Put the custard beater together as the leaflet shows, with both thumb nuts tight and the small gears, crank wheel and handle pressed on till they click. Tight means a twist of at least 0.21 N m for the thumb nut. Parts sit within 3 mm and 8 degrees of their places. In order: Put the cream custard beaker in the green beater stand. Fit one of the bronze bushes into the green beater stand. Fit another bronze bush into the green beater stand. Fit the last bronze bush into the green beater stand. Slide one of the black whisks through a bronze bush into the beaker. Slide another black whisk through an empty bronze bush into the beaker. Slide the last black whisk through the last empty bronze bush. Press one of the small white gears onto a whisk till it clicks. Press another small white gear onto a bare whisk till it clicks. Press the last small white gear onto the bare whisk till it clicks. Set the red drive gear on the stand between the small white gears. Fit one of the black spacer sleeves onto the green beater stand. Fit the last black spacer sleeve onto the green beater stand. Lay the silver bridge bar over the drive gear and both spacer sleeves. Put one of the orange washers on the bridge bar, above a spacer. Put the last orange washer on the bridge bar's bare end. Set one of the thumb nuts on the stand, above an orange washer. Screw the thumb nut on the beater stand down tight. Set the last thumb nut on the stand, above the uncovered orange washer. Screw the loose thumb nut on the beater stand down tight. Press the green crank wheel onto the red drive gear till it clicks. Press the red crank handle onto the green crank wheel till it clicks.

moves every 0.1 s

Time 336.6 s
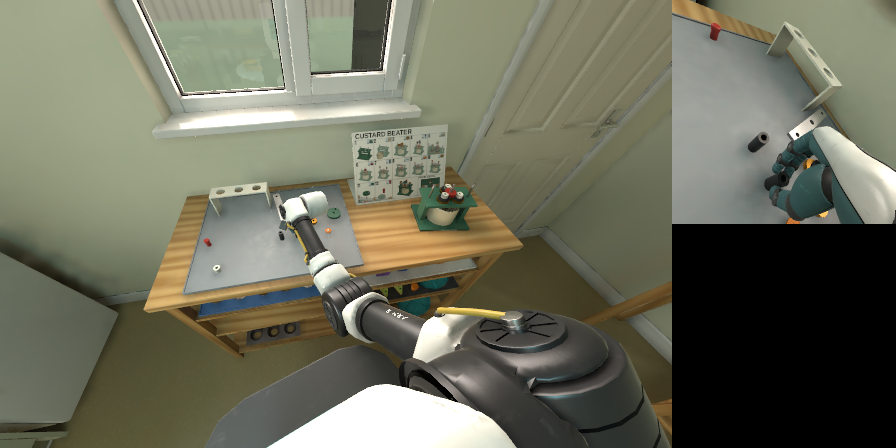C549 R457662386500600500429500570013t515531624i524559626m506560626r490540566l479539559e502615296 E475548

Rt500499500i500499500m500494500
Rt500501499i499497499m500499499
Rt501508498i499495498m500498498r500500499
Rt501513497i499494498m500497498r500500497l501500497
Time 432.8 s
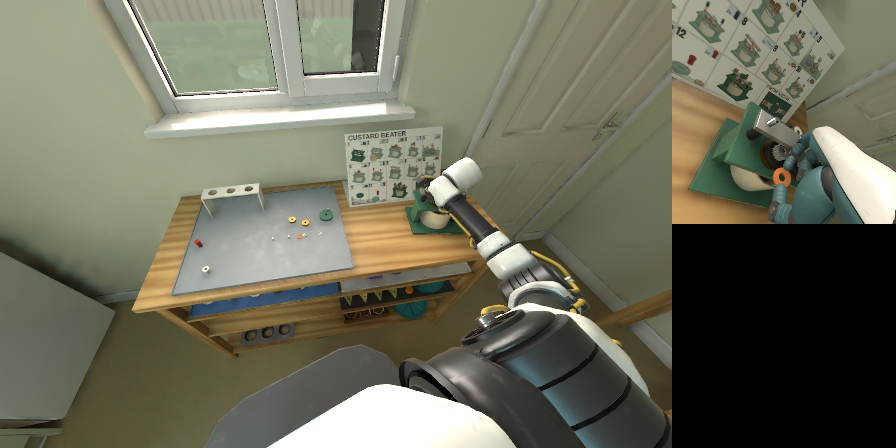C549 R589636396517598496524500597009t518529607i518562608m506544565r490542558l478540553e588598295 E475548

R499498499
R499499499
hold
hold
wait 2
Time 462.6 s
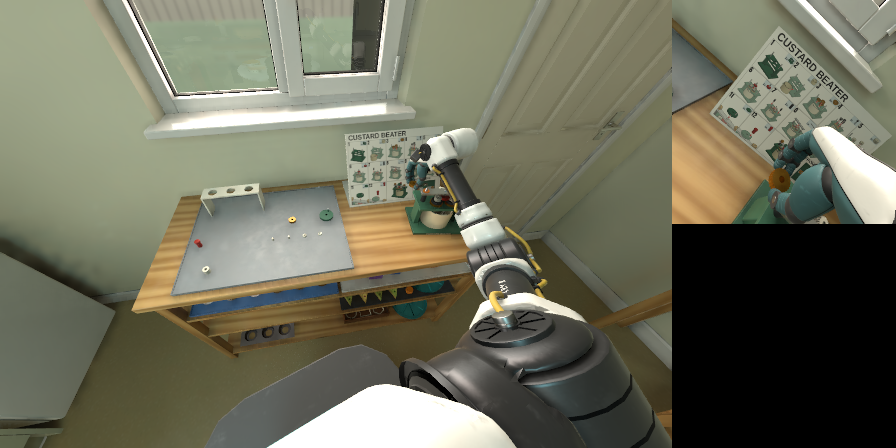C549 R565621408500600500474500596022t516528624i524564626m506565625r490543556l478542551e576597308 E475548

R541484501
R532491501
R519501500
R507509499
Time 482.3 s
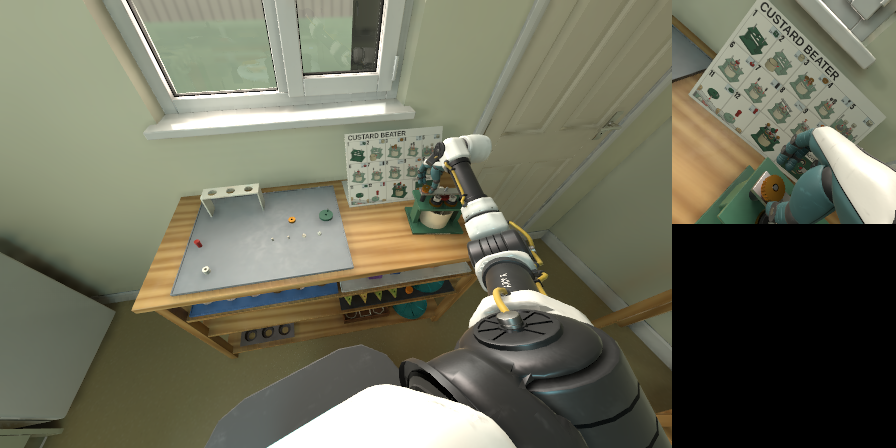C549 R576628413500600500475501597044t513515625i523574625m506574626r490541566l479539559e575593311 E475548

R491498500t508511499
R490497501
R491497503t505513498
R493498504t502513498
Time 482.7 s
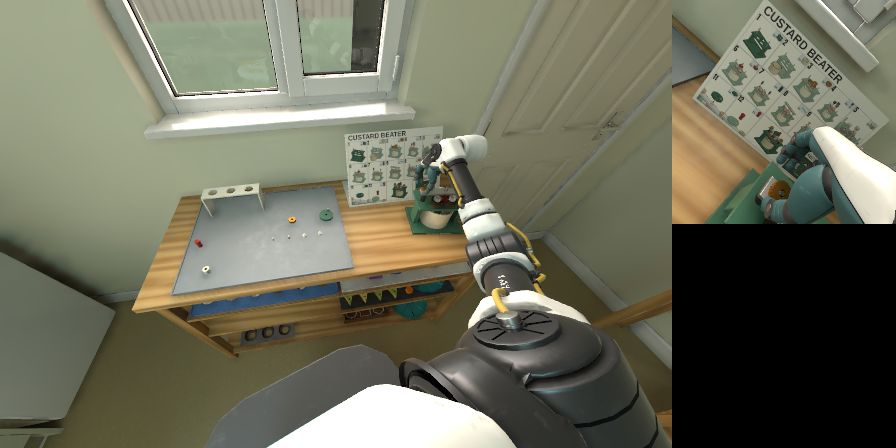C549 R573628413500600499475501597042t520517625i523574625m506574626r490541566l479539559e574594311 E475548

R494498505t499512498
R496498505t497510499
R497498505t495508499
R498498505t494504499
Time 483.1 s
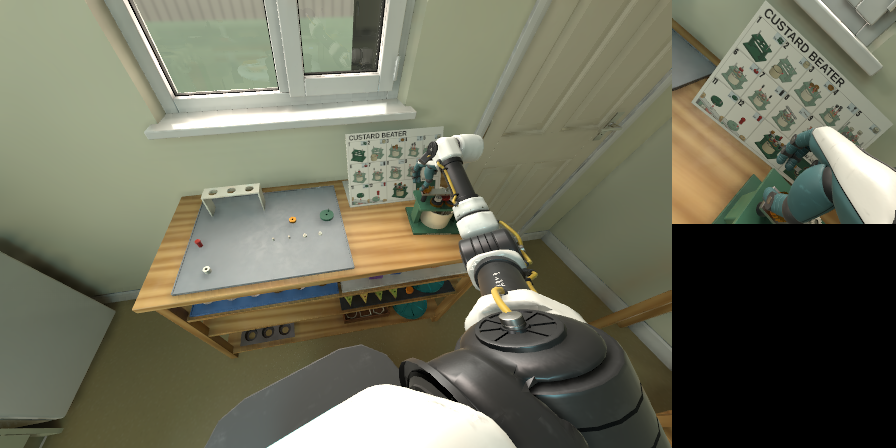C549 R572628414500600500475500597032t522527623i523574625m506574626r490541566l479539559e572594313 E475548

R499498505t492500500
R501498504t492498500
R502498504t492496500
R504498504t492495500
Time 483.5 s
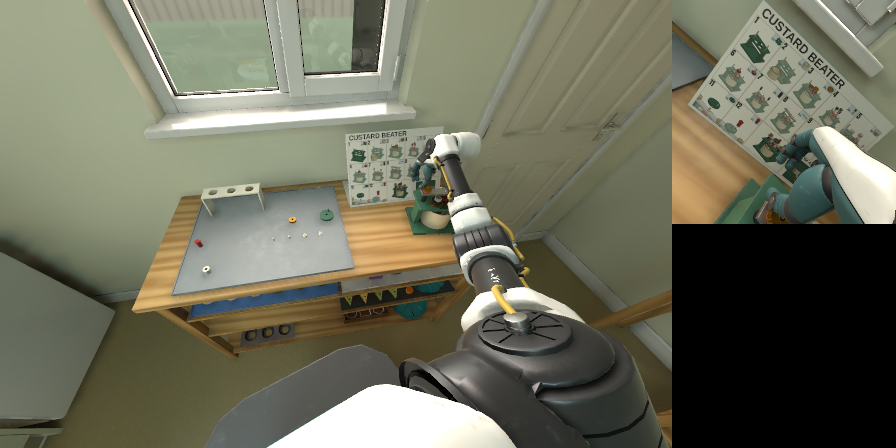C549 R571628416500600500475500597032t519527623i523574625m506574626r490541566l479539559e569593316 E475548

R505498504t492494501
R506498503t492493501
R507498501t491492501
R508498500t491491500
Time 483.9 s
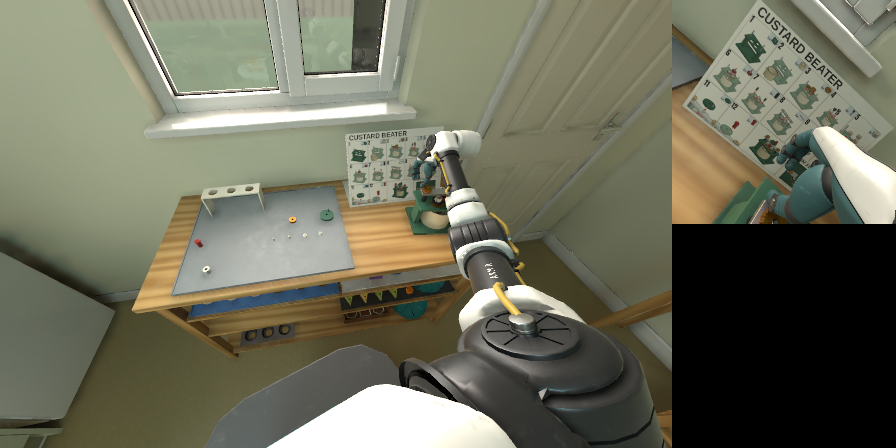C549 R572628419499600500475500597034t516525624i523574625m506574626r490541566l479539559e567591318 E475548

R509499499t492490500
R509499498t493489500
R509499496t495487500
R508499495t497487501
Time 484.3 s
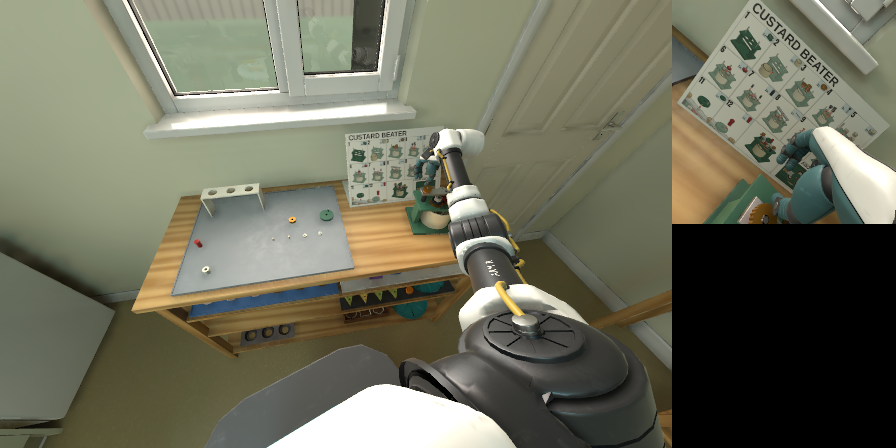C549 R575628420500600500475500597035t510524623i523574625m506574626r490541566l479539559e566589318 E475548

R507499494t500487501
R505500493t502488501
R504499492t504490501
R503498492t506494501
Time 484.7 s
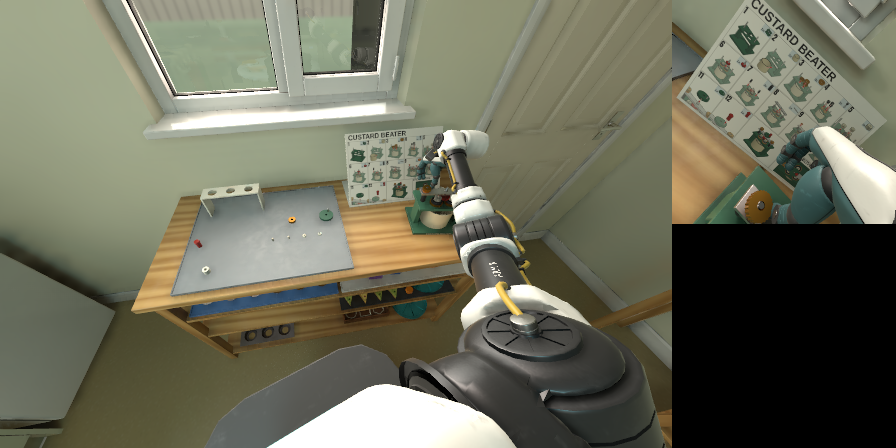C549 R577628418500600500475500597046t508513624i523574625m506574626r490541566l479539559e568590317 E475548

R502498492t507498501
R500498492t506501500
R499498493t506504500
R499498492t506504500
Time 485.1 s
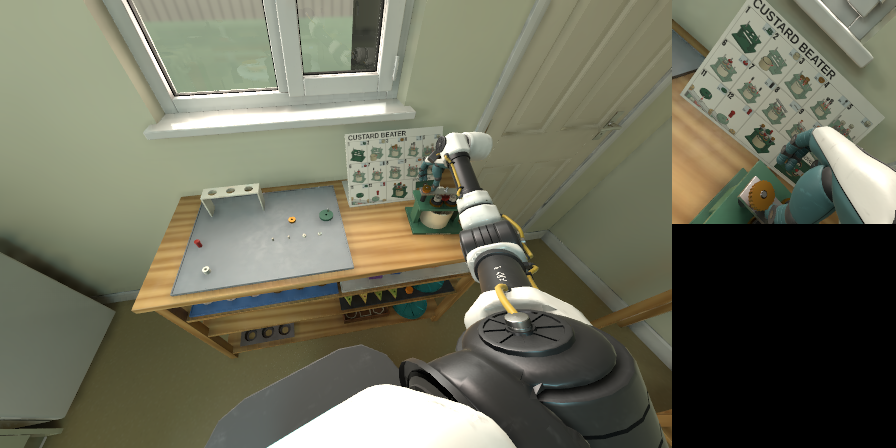C549 R578628416500600500475500597046t512513625i523574625m506574626r490541566l479539559e571591315 E475548

R498498492t506504500
R496497491t506504500
R496497491t506504500
R496498489t505505500
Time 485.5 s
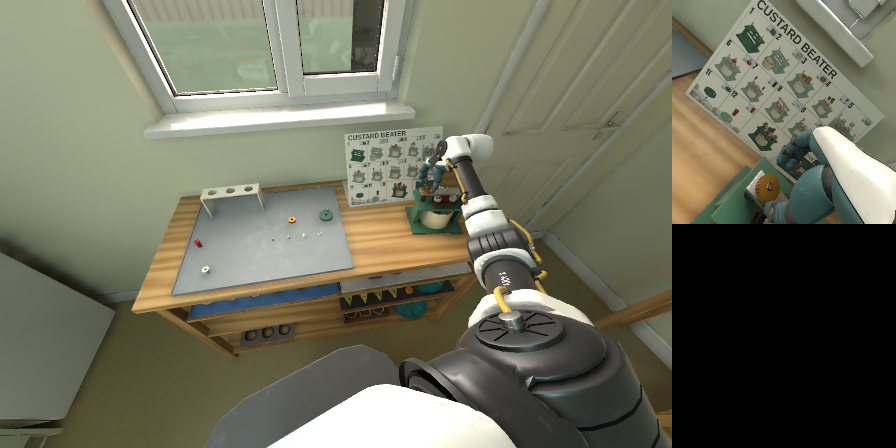C549 R578628413500600500475500597044t515515625i523574625m506574626r490541566l479539559e575592312 E475548

R496498487t504506500
R495499486
Rt499502500
R499499495t497500500
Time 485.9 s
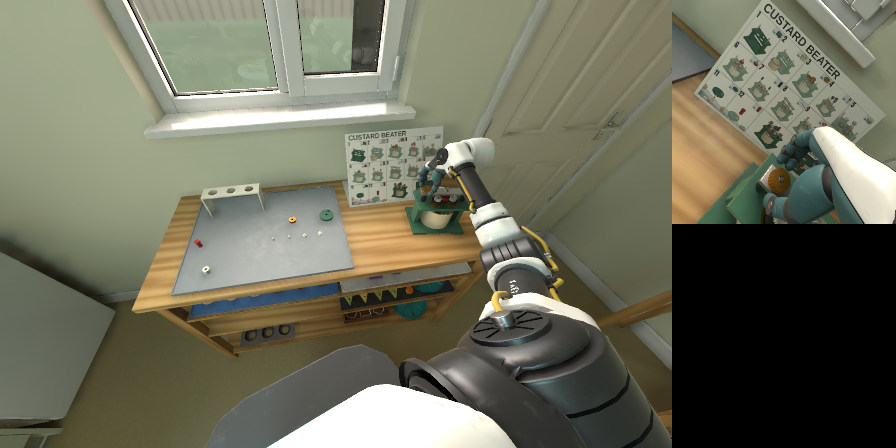C549 R577628409500600500475500597038t519521625i523574625m506574626r490541566l479539559e581593307 E475548

Rt497499500
Rt498499500
R499498499
Rt499499500
hold
Rt499505500i500496500m500494500
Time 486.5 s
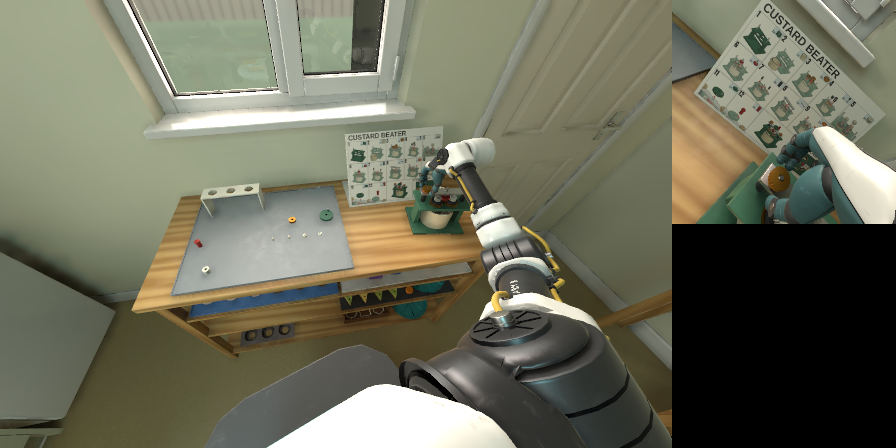C549 R577628409500600500475500597039t515520625i523574625m506574626r490541566l479539559e581593306 E475548

hold
Rt500505500i500496500m500494500
Rt500505500i500496500m500494500
Rt500505500i500496500m500494500
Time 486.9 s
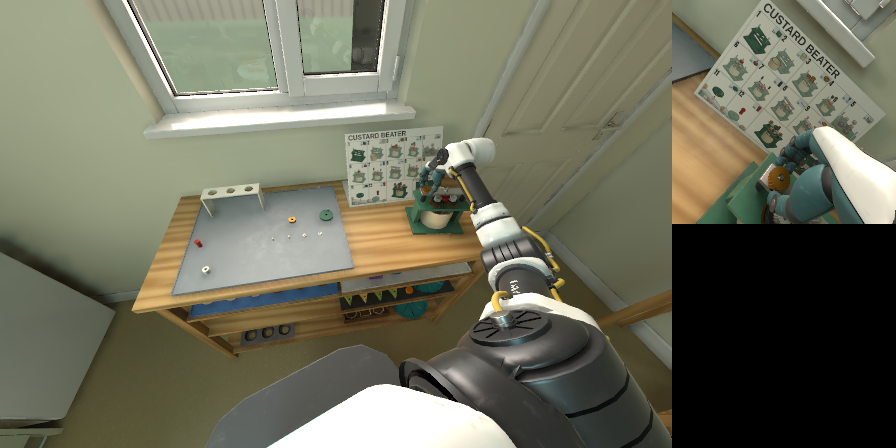C549 R577628409500600500475500597028t515525625i523570625m506567626r490541566l479539559e581593306 E475548

Rt500505500i500496500m500494500
Rt500500499i500496500m500499499
Rt501506498i500498499m500496498
Rt502518495i499493498m500491496r500500498l500501498
Rt503528490i498488496m500486494r500500497l501500497
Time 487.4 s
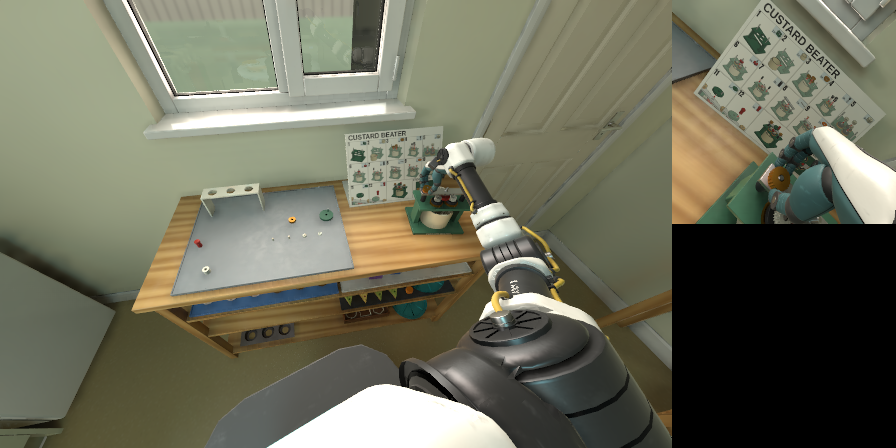C549 R577628409500600500475500597022t515528624i524567625m506564626r490541565l479539558e581593306 E475548

Rt503530489i498487496m499485493l501500497
Rm499484493r500500497l501500497
Ri499486496r500500497
Rm500485494l500500498
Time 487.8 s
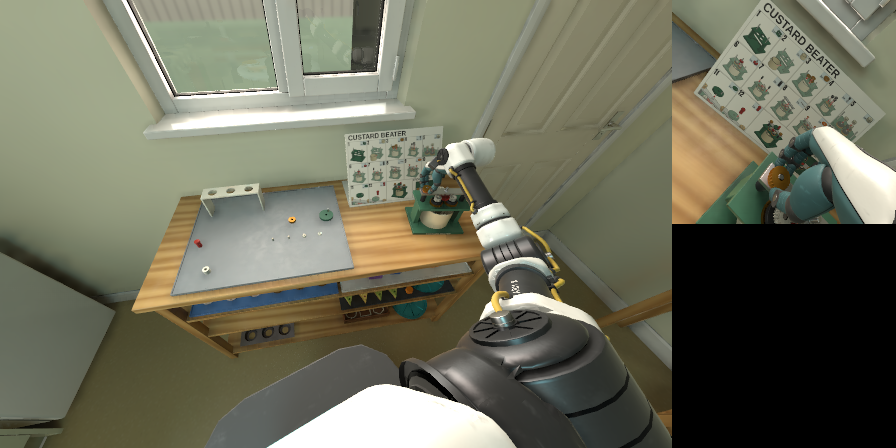C549 R577628409500600500475500597020t515529624i524566625m506564625r490541561l479539555e581593306 E475548

Rr500500497l500500498
R498497498500501500500
R499498498500506500500r500501497l500501498
R499498498500512500500
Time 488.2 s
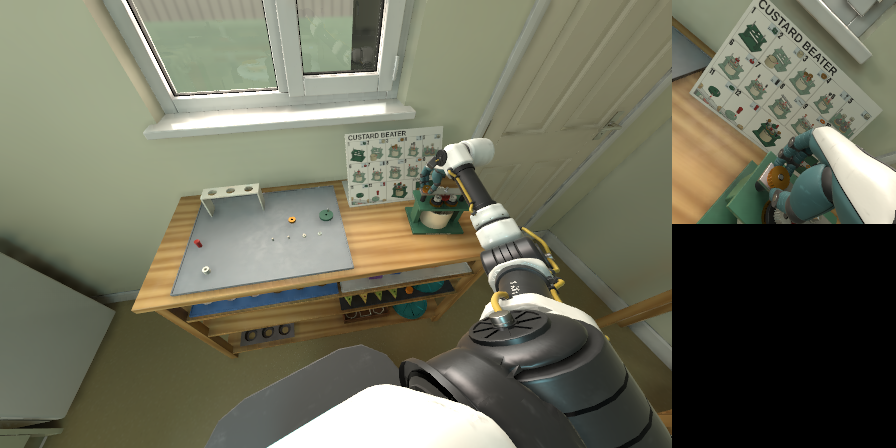C549 R577628409500600500481500598020t514530624i525566625m506563625r490541558l479540553e581594306 E475548

R499498498500516500500
R499498498500517500500t505528489r499501499l500501499
R499498498500517500500
R499498498500516500500
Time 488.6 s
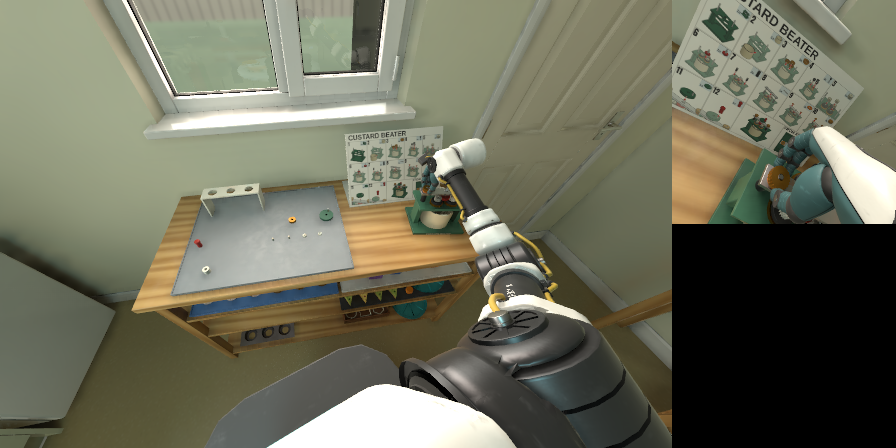C549 R577628408500600500504500600019t513530624i525566625m506563625r490542557l478541551e579596305 E475548

R498498498500516499500i497487496r500501499l500501499
R498498498500517499500
R499498499500517500500
R499498499500516500500
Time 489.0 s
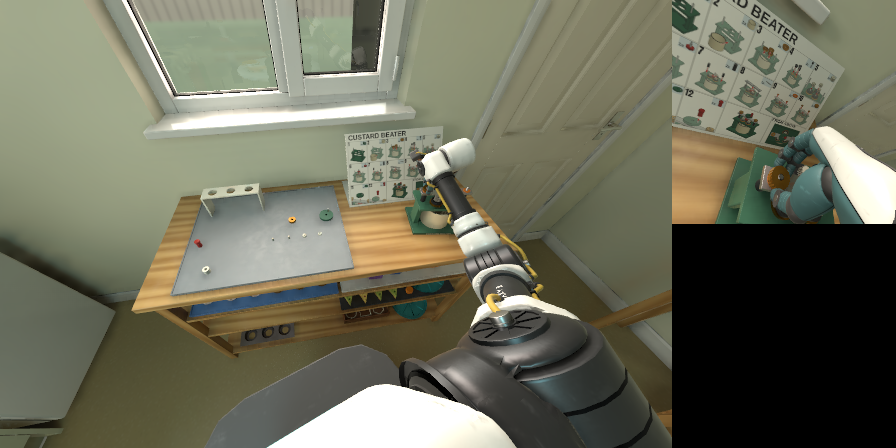C549 R577628408500600500528500596019t513530624i525566625m506563625r490543556l478542551e575600306 E475548

R498498498500516500500t507528489i497486495
R498498499500516499500
R498498499500517500500
R498498498500517500500
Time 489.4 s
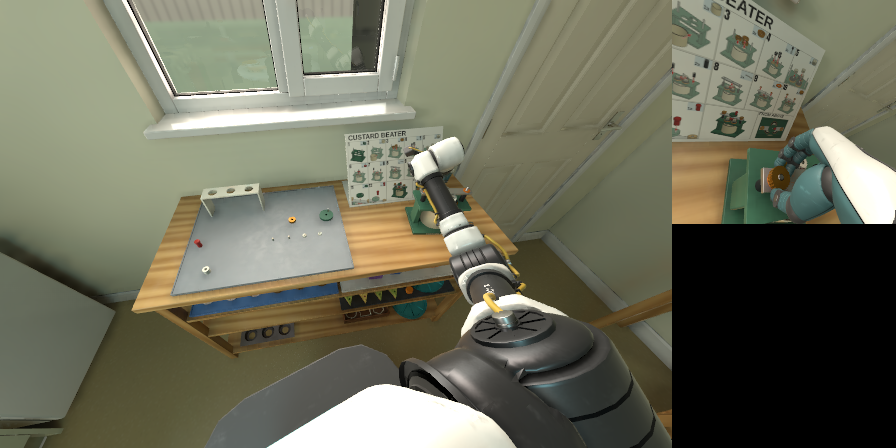C549 R577628408500600500550500587019t513530624i524566625m506563625r490543556l478542551e569602308 E475548

R499498499500516500500
R499498499500516500500
R499498499500513500500t509528489
R499498499500508499500
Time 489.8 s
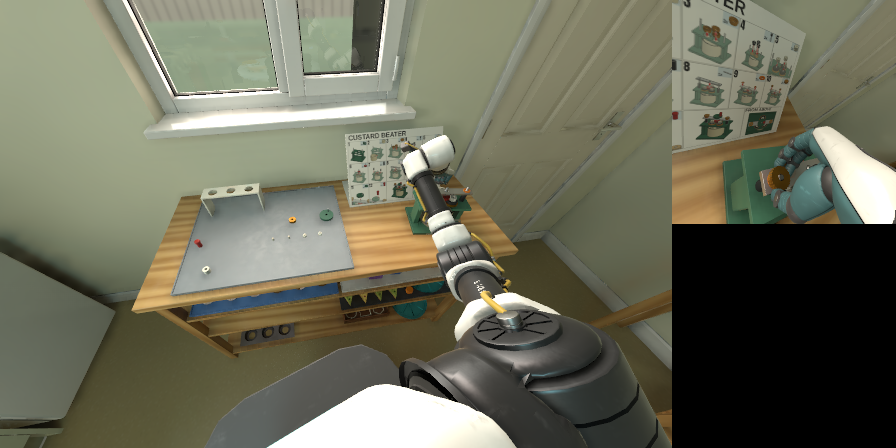C549 R577628408500600500566500575019t513530624i524566625m506563625r490543556l478542551e563603311 E475548

R499498499500506499500
R499498499500506500500
R499498499500506500500
R499498499500505500500
